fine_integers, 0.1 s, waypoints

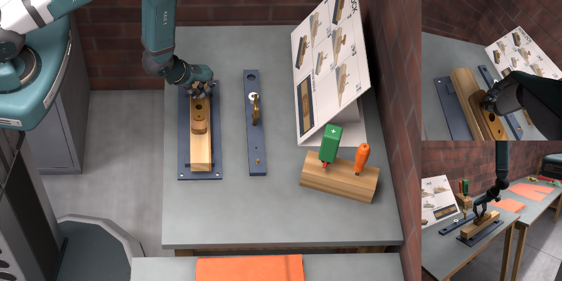R 411 280 118, 0 0 -100, 80 60 0, 0, tips 15 39 125, 24 53 126, 6 55 126. Camera 625 -888 1603, -9 56 -82, 99 15 0
41066,28036,11827,14021,28091,-31,12,1496,3883,12472,2430,5339,12571,616,5452,12573

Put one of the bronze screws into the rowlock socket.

41024,27956,11754,14093,27998,-10,0,1492,3898,12467,2427,5331,12569,614,5462,12577
